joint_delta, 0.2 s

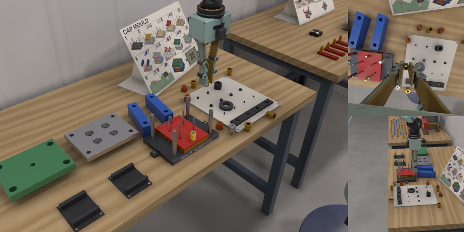R joints 62 29 108 -1 44 29, 357 -630 149, -2 0 -100, -100 0 2, 18. Torso joints 56. Camera 1166 99 780, -53 -60 -60, -75 66 0

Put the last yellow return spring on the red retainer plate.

R466510461513525524482
